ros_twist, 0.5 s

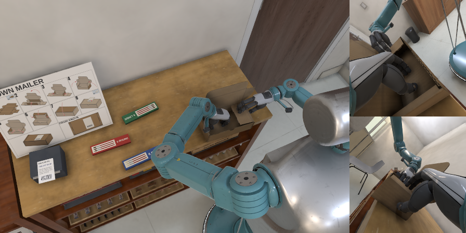R 436 -75 854, 7 67 -74, 7 73 68, 54, tips 15 13 124, 21 82 126, 4 82 125. L 435 54 817, 0 0 -100, 7 100 0, 36, tips 16 -20 124, 21 -71 124, 4 -72 124. Base. Camera -40 516 1964, 45 -23 -87, -40 -91 3

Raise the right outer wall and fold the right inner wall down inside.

right_twist: {linear: {x: 0.004, y: -0.002, z: -0.010}, angular: {x: -0.42, y: 0.04, z: 0.02}}
right_gripper: {position: 0.041}
right_thumb: {thumb_x: -0.001, thumb_y: 0.017, thumb_z: -0.002}
right_index: {index_x: 0.000, index_y: -0.010, index_z: -0.002}
right_middle: {middle_x: 0.000, middle_y: -0.006, middle_z: -0.001}
left_twist: {linear: {x: 0.000, y: 0.000, z: 0.000}, angular: {x: 0.00, y: 0.00, z: 0.00}}
left_gripper: {position: 0.021}
left_thumb: {thumb_x: 0.000, thumb_y: -0.002, thumb_z: 0.000}
left_index: {index_x: 0.000, index_y: 0.002, index_z: 0.000}
left_middle: {middle_x: 0.000, middle_y: 0.000, middle_z: 0.000}
cmd_vel: {linear: {x: 0.000, y: 0.000}, angular: {z: 0.000}}
